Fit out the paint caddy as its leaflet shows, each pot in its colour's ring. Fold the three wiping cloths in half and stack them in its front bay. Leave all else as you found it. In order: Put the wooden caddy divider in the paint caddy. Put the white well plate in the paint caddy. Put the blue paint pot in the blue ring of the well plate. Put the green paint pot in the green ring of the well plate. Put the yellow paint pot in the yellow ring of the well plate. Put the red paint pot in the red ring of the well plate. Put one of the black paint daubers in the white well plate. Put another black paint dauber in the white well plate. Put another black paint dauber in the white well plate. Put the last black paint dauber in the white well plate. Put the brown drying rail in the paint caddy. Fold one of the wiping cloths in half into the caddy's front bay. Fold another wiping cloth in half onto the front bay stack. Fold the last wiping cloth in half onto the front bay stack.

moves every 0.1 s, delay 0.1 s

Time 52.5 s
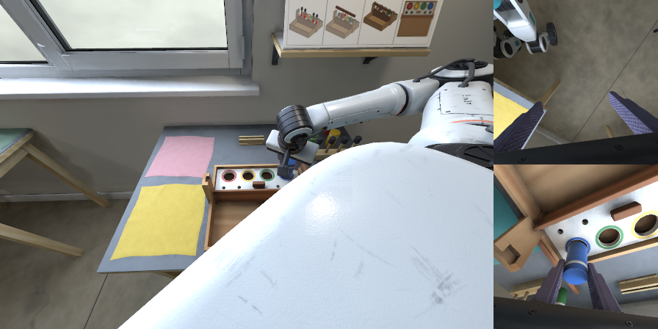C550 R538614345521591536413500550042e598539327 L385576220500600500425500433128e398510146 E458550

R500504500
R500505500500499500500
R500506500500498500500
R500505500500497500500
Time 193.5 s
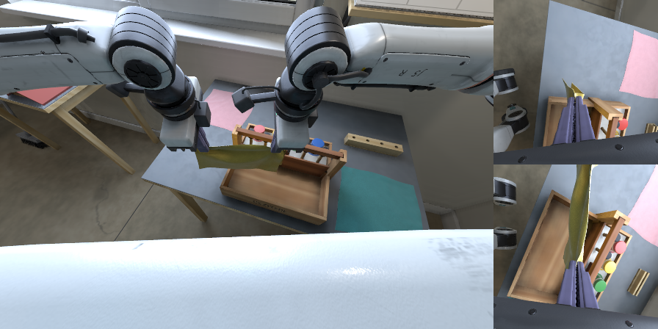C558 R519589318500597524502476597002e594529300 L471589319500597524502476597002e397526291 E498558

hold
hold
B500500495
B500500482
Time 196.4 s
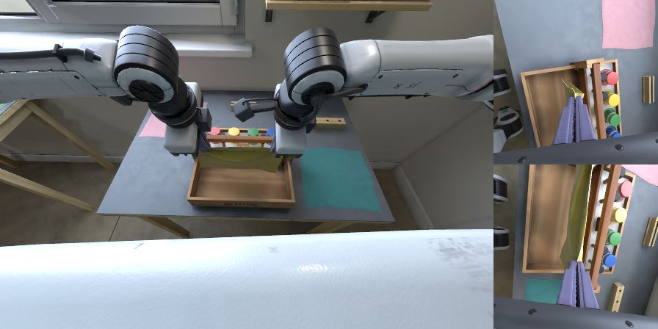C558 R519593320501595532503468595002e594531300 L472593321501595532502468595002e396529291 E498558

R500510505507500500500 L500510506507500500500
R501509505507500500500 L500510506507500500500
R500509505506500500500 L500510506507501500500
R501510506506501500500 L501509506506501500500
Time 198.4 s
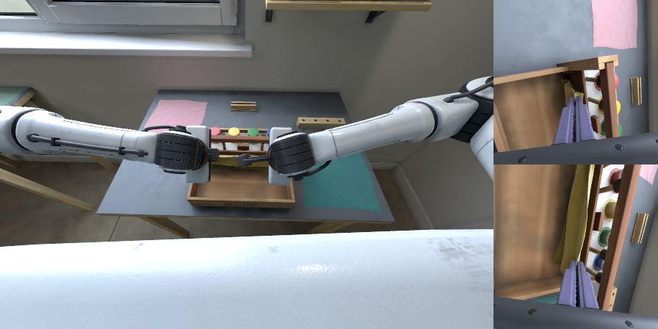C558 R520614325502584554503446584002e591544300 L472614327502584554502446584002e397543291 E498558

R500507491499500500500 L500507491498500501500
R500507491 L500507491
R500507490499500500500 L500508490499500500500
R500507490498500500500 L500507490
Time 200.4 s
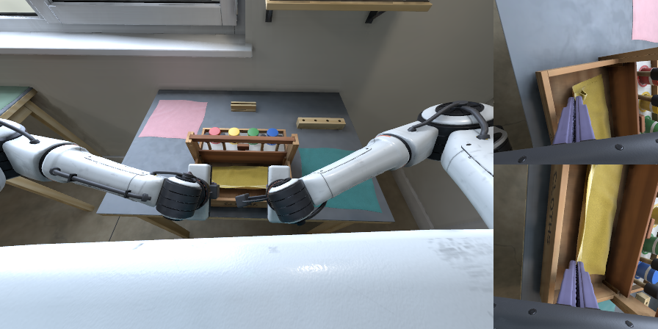C558 R519628306501588547503453588002e587554299 L472628307501588547503453588002e399553290 E498558

L500500500
L500500500499500500500
R501501499497500500500 L500501498496500500500e498495501
R500502497493500500500 L499502497493500500500e498492501
R500502496492500500500 L499503496492500500500
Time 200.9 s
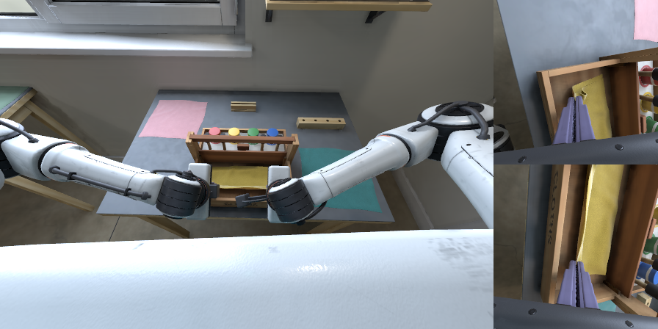C558 R519629305502590544503456590002e588554299 L472628307501590543503457590002e398551290 E498558

R500502496492500500500 L500503495492500500500
R500503495492500500500 L500502496492500500500
R500503496491500500500 L500503496492500500500
R500503496491500500500 L500503496492500500500
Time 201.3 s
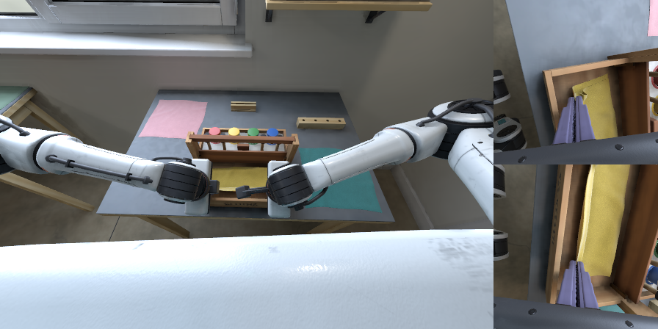C558 R519630303502595532503468595002e590552299 L471630305501595532503468595002e397549290 E498558

R500502496492500500500 L500503496491500500500
R500503496492500501500 L499503496491500500500
R500503497492500501500 L500503497492500500500
R500503497492500500500 L500502497493500500500
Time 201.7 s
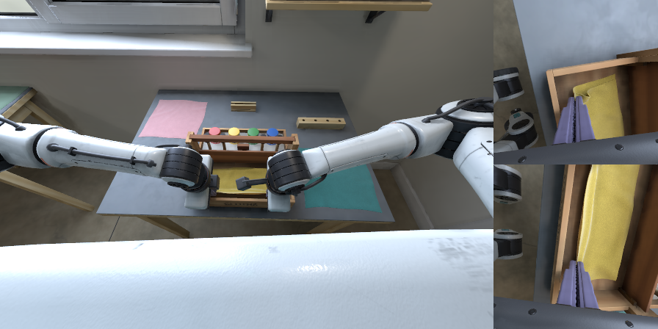C558 R519631302501598520503480598002e592552298 L471631303501598519503481598002e397548290 E498558

R500502498493500500500 L500502497494500500500
R500501499 L499502499496500500500
L500501500
hold
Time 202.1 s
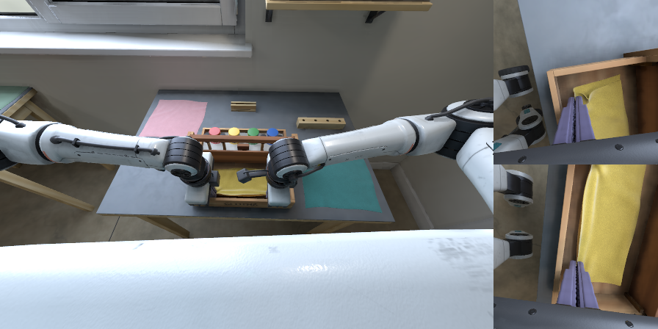C558 R519632301500599512503488599002e593552298 L471632302501599512503488599002e397548290 E498558

hold
R500500500500500500514 L500500500500500500515
R500500500500500500512 L500500500500500500512
hold
hold
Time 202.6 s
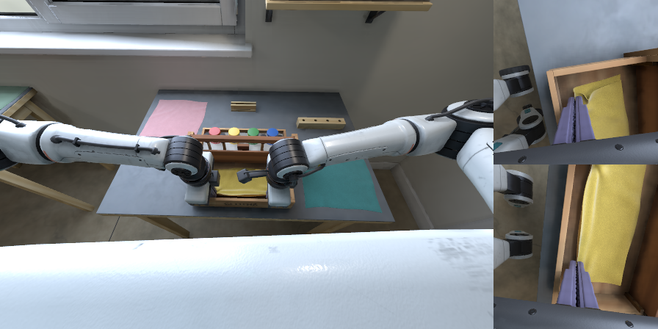C558 R519631301500599513503487599016e593552298 L471632302501599512503488599004e397548290 E498558

hold
hold
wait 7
R500497500 L500496499500500501500
R500493500499500499500 L500492499
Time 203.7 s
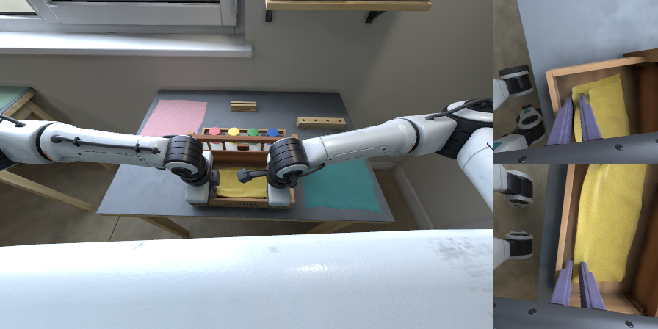C558 R519631301500599512503488599014e593551298 L471631303501599512503488599014e398548290 E498558

R500488501 L500487500
R500484502499500500500 L500484502499499500500
R500478502 L500479502498500500500
R500473502498500500500 L500473502498500500500e499481502
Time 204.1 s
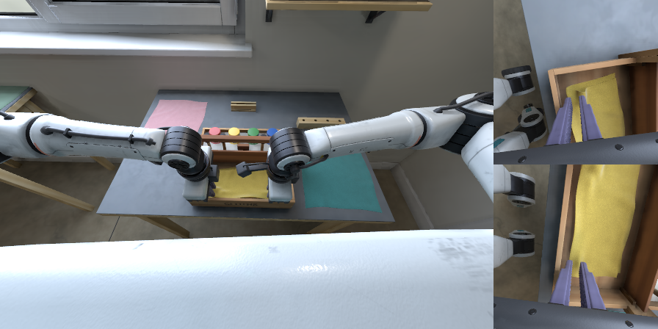C558 R519624302501599510503490599014e593548299 L471624303500599511503489599014e397544290 E498558

R499469503498500500500 L500469502498500501500e500480503
R500468503498500500500 L500468503498500501500e500482502
R500470502498500500500 L500470503498500500500
R500472502498500500500 L500472503498500500500
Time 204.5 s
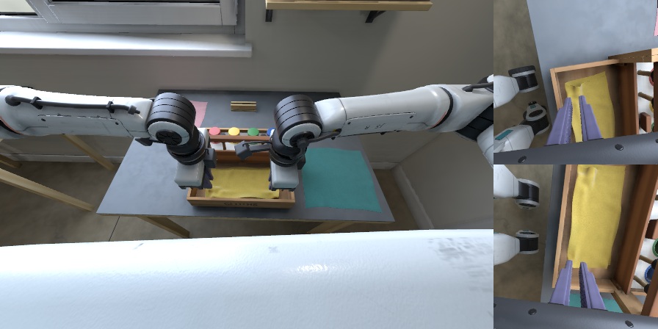C558 R519610303500600508503492600014e594541299 L471610304500600508503492600014e397536291 E498558

R500476502498500500500 L500476502498500500500
R500481502498500500500 L500481502
R500489501 L500489501499500501500
hold
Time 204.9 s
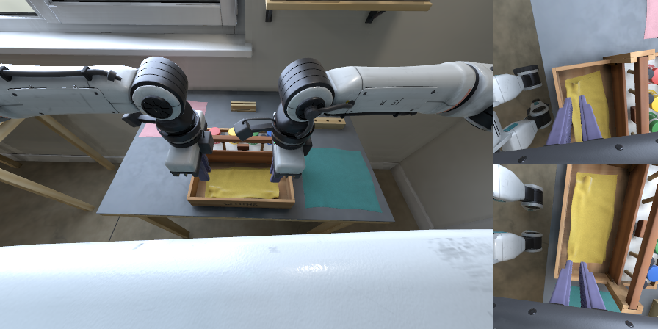C558 R519601303500600505503495600014e594536300 L471601305500600506503494600014e397532291 E498558

R500500501
hold
hold
hold
B500500496
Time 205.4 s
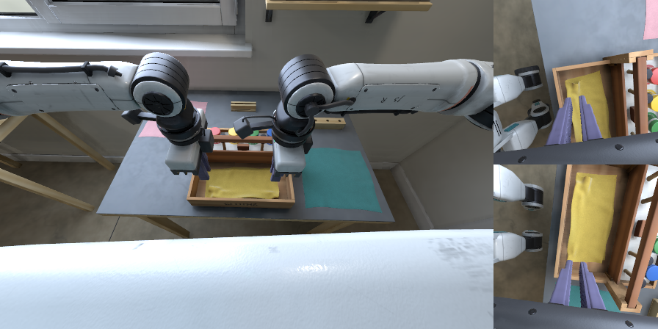C558 R519601304500600505503495600014e594536300 L471601305499600506503494600014e397532292 E498558

B500500484
L500500500 B500500467
R501500500500501500500 B500500452
R502500500 L501500500 B500500442
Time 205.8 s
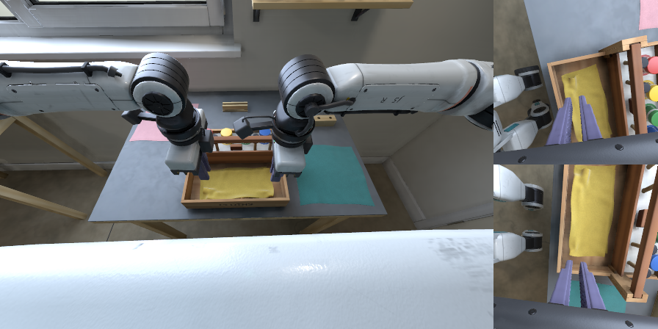C558 R519601304501600505504495600014e594536300 L471601305499600506503494600014e397532291 E498558

L501500500 B500500436
B500500436
B500500441
B500500452
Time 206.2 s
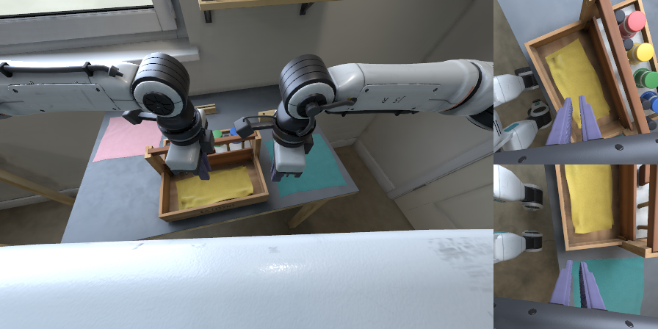C558 R519601304501600505504495600014e594536299 L471601305499600506503494600014e397532292 E498558

B500500466
R499500500 B500500483
L499500500
R499500500
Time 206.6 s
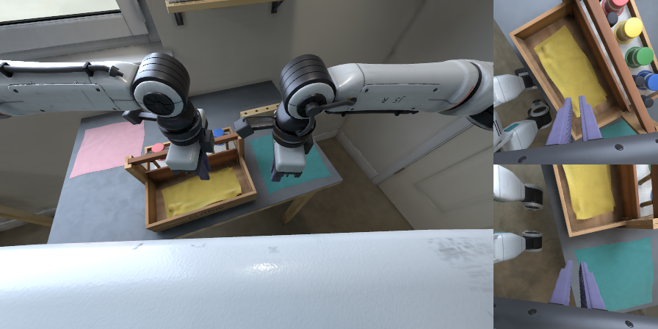C558 R519601304500600505504495600014e594536300 L471601305499600506503494600014e397532292 E498558

hold
L500500500
R500500500
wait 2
R506501505500499500532 L506501503500499500532
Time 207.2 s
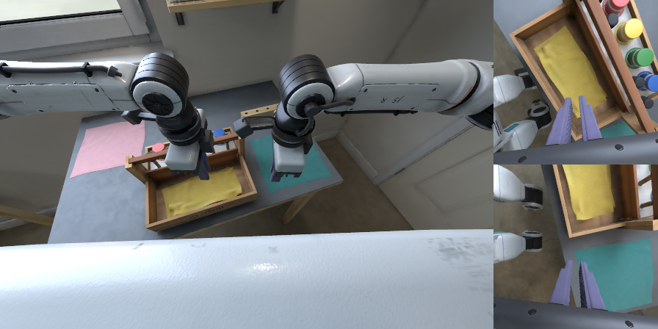C558 R519601304501600505504495600014e594536300 L471601305499600506503494600014e397532291 E498558

R513501510500497501500 L513501506499498499500
R520502515499496501500 L520502509499497499500
R525502519499495500500 L525502512499496500500
R530503524499494500500 L530503515499494500500
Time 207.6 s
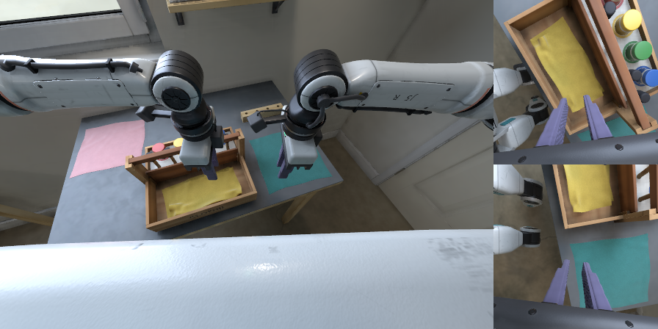C558 R527602310500600504498496600046e602537295 L480602309500600504499496600046e405533296 E498558

R535504527499494500500 L535504516499493499500
R537504529499494499500 L537504517499493499500
R537503529499493499500 L537503518499493500500
R536504529499493500500 L537504518499493500500e539500509
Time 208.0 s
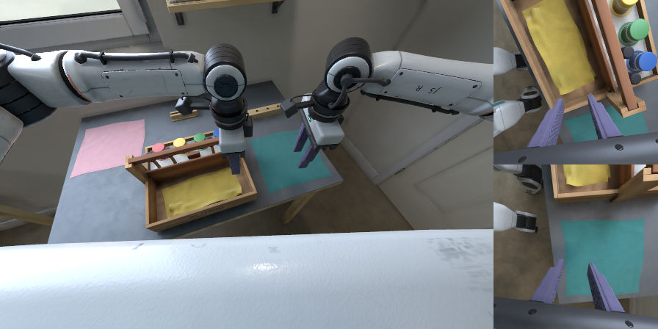C558 R543604322500600502488498599046e611537288 L496604316499600501488498599046e422535302 E498558

R535506530499493500500 L537506519499494499500
R533511531499493499500 L534511521500494499500
R529517532500494499500 L530516523500494499500
R523523532500496499500 L524523524500495499500
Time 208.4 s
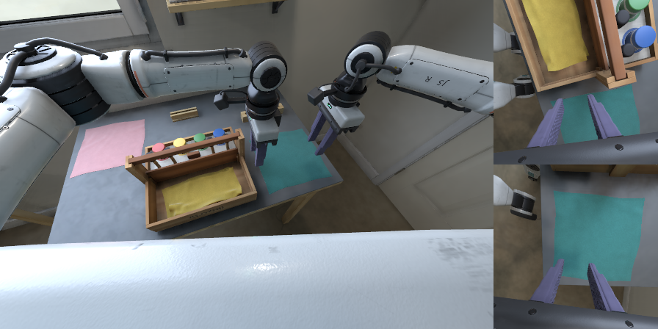C558 R558609336500600500478500598046e614539286 L511609325500600499478501598046e439537304 E498558

R517526530500497500500 L519527525501497500500
R512527525501497500500 L513528522501498500500
R509527520 L509526518501498499500
R504525514501499499500 L506525512
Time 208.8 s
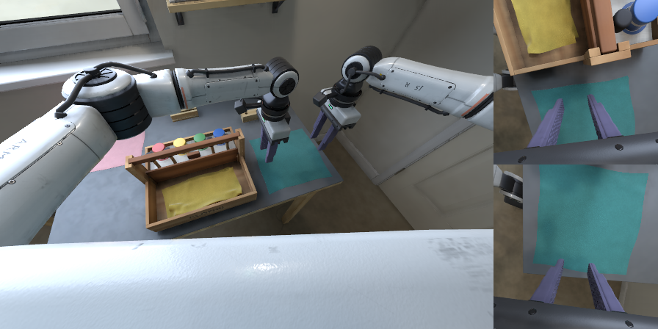C558 R564621347499600499474501597046e610544288 L517620335500600499474501596046e451544302 E498558

R502523508 L503524507
R501520503501499500500 L502520503
R500517501 L500517502501499500500
R500515500 L500515501e503503499
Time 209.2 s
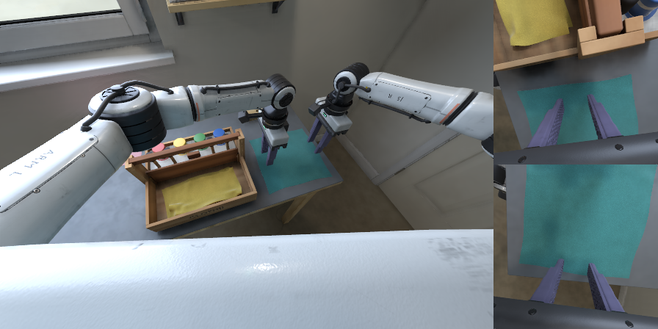C558 R565630349500600500473500596046e608548289 L518630337500600499473501596046e454549301 E498558

R500512500 L500513500e502503499
R500510500 L500510500
R499509500 L500508500
R499505500 L500505500
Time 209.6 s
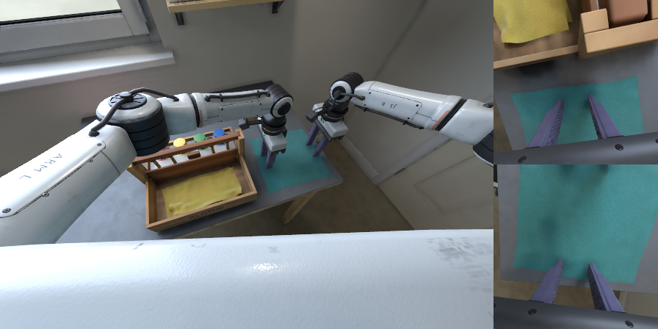C558 R565635349500600500473500596046e607550290 L518635337500600500473500596046e455551300 E498558

hold
hold
R501500500 L500500500
R501501500 L499501500
R500502500 L499503500
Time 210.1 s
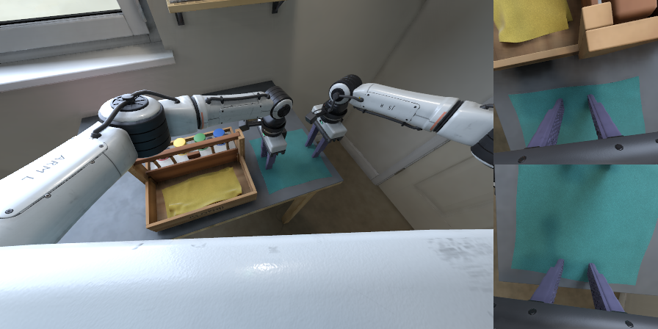C558 R565635349500600500473500596046e607550290 L518635336500600500473500596046e455551300 E498558

R500502500 L500503500
L501503500
R500502500 L501503500
L501504500
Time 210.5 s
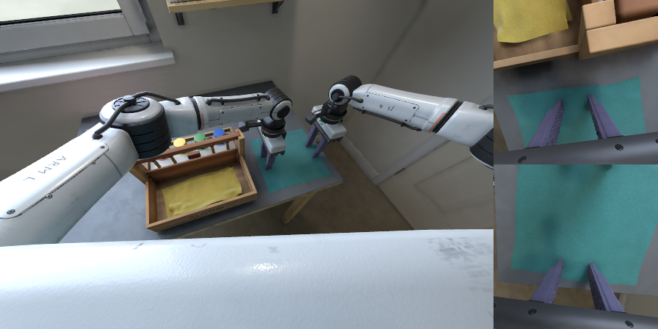C558 R565636350500600500473500596046e607550290 L518636337500600500473500596046e455552300 E498558

R500502500
R500503500
R500504500
hold
L501503500
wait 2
R500504500500500500497 L501503500500501500497
R500503500500500500508
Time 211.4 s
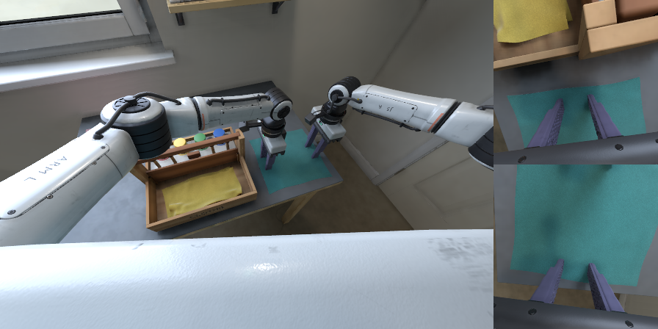C558 R565636350500600500473500596046e607550290 L518636337500600500473500596046e455552300 E498558

L501504500
L500504500500500499496
R500503500500500500508 L500503500
L500503500500500500497
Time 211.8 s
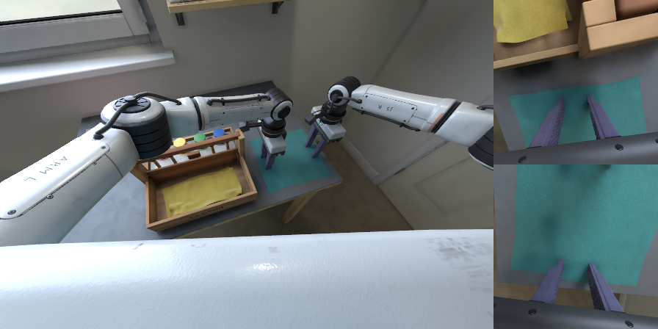C558 R565636350500600500473500596045e606550290 L518636337500600500474500596043e455552300 E498558

R500504500
R500504500500500501508 L500504501500500500497
hold
R500503500500500500508 L500504501500500500497
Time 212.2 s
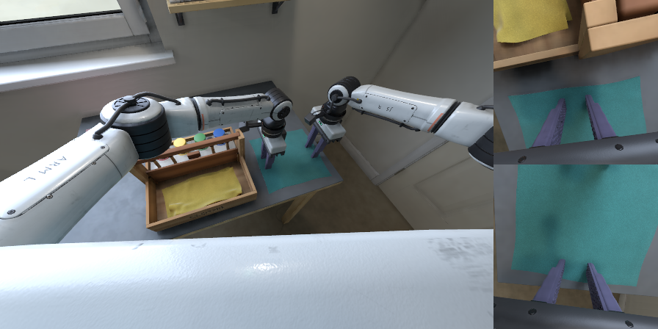C558 R565636350500600500473500596042e607550290 L519636337500600500474500596038e455552300 E498558

hold
R500503501500500500508 L500503500500499500497
hold
R500504500500500501508 L500504500500500500497
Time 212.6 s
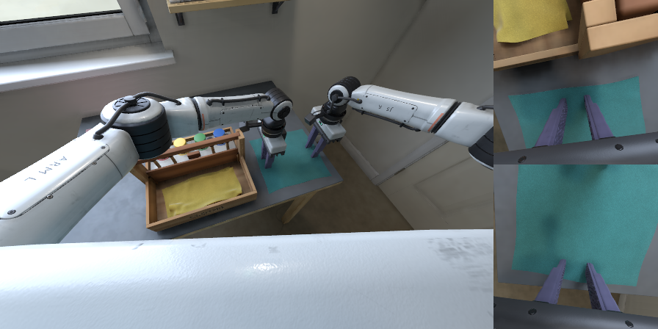C558 R565636350500600500473500596038e606550290 L519636337500600500473500596033e455552300 E498558

hold
R500503500500500500508 L500503501500500500497
hold
R500504501500500500508 L499504501500500500497
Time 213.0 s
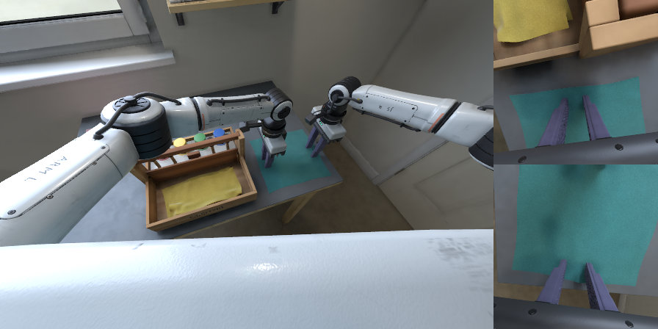C558 R565636350500600500473500596035e607550290 L519636337500600500473500596028e455552300 E498558

hold
R500504500500500500508 L499504501500500500497
hold
R500504500500500500508 L499503501500500500497
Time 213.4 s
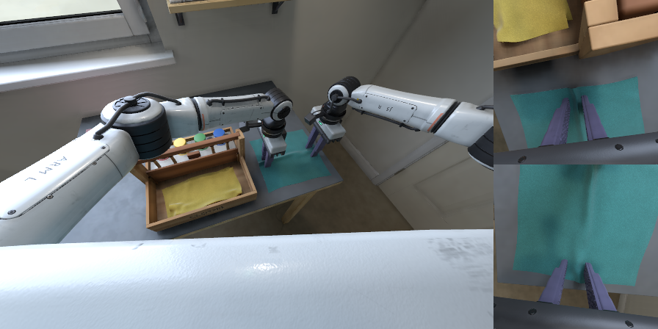C558 R565636350500600500473500596032e606550290 L519636337500600500473500596023e455552300 E498558

hold
R500504500500500501508 L500504500500500500497
hold
R500504500500500500508 L499504500500500500497
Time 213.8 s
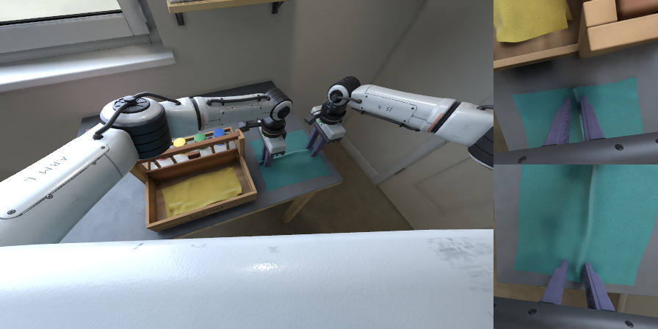C558 R565636350500600500473500596030e607550290 L519636337500600500473500596018e455552300 E498558

hold
R500504500500500500508 L499504501499500500497
hold
R500505501500500500508 L499504500500500500497
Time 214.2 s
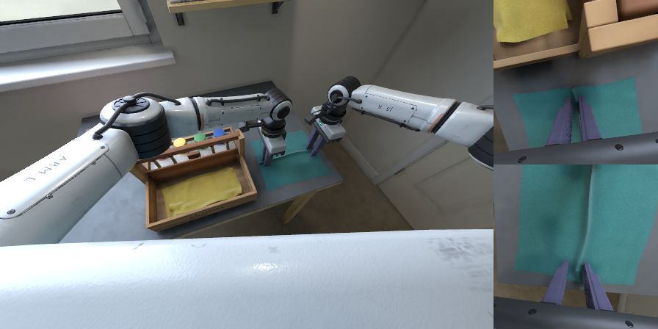C558 R565636350500600500474500596027e607550290 L519636337500600500474500596013e455552300 E498558

hold
R500504500500499501508 L500504500500500500497
hold
R500504500500500500508 L500504500499500500497
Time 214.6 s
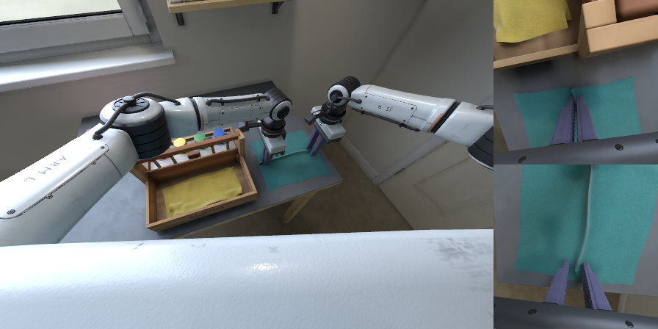C558 R565636350500600500473500596024e607550290 L519636337500600500474500596006e455552300 E498558

hold
R500505500500500500508
R500504500 L500505500
R500504500500500500508
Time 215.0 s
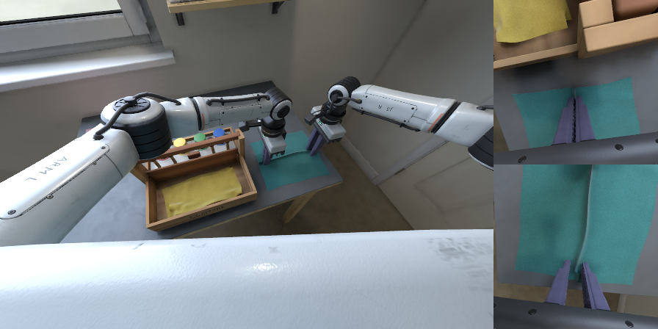C558 R565636350500600500473500596021e607550290 L519636337500600500474500596002e455552300 E498558

L500504500500500500508
R500504501500500501508
hold
R500503500500500500508 L500505500
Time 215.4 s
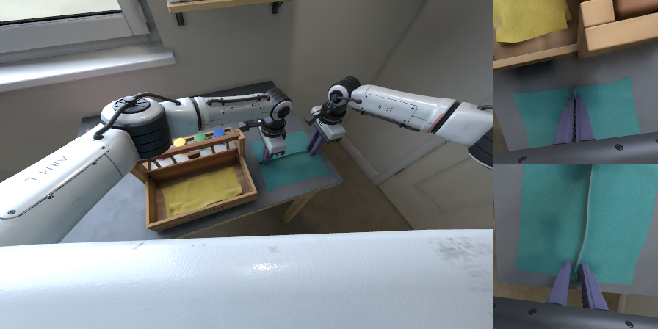C558 R565636350500600500473500596019e607550290 L519636337500600500474500596002e455552300 E498558

hold
R500503501500500500508
R500504501 L500504500
R500504501500500500508
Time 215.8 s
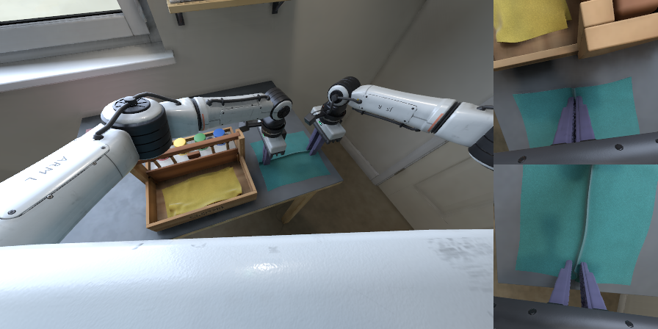C558 R565636350500600500473500596015e606550290 L519636337500600500474500596003e455552300 E498558

hold
R501504500500500501508
L500505500
R501504500500499500508
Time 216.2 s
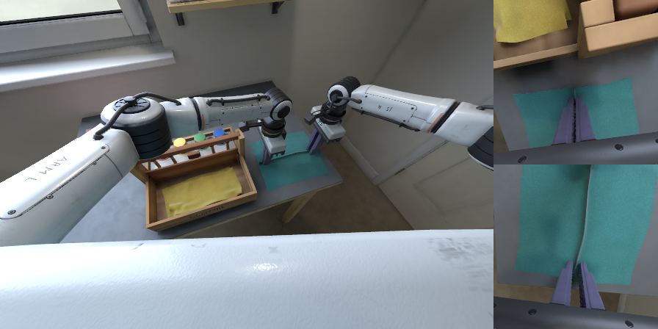C558 R565636350500600500474500596012e607551290 L519636337500600500474500596003e455552300 E498558

hold
R501504500500500500508 L499504500
hold
R501504500499500500508
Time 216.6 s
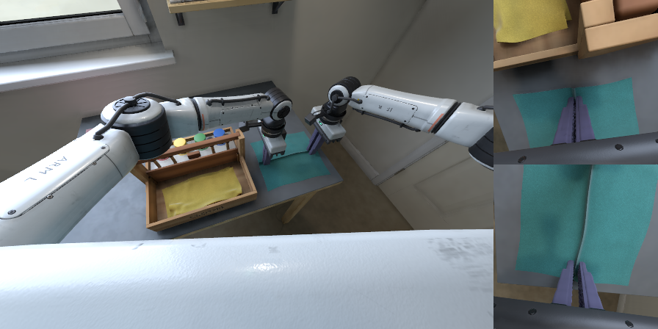C558 R565636350500600501473499596010e607550290 L519636337500600500474500596003e455552300 E498558

L500505500
R501503500500500500508
R501504500
R501504500500500500508
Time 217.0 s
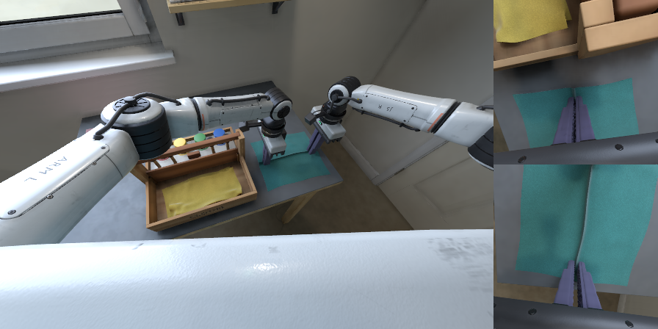C558 R565636350500600500473500596007e607550290 L519636337500600500474500596003e455552300 E498558

hold
R501504500499500500508
hold
hold
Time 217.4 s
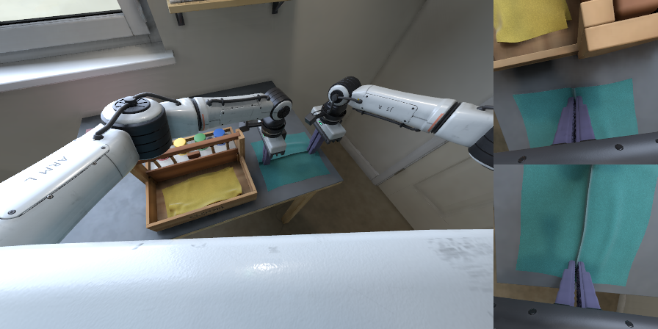C558 R565636350500600500473500596005e606551290 L519636337500600500474500596003e455552300 E498558

R501504500500500500505 L500504500500499500505
hold
R501504499500501500505
hold
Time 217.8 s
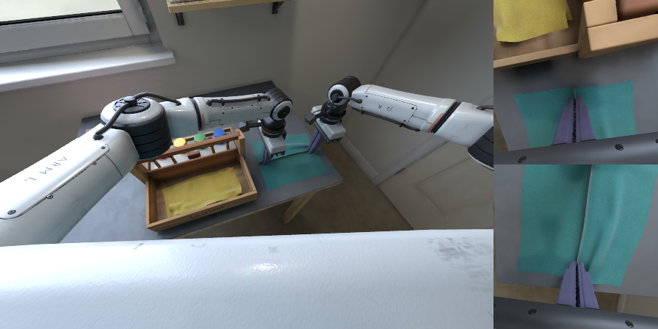C558 R565636350500600500473500596002e607550290 L519636337500600500473500596002e455552300 E498558

hold
hold
R501501499 L500502500
R501498499 L500498500
R501495500 L500495500
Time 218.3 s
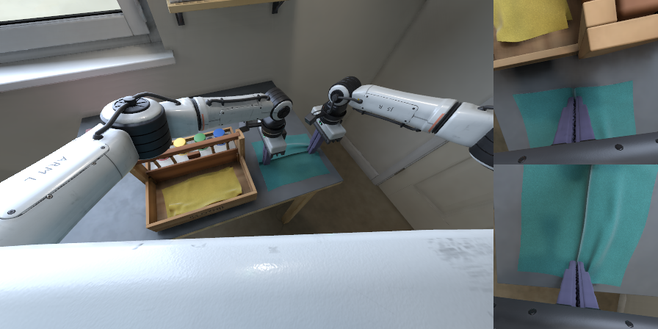C558 R565636349500600500473500596002e607550289 L519636336500600500473500596002e455552300 E498558

R500491500 L499491500
R500488500 L499488500
R500486500 L500487500
R500483500 L500484500
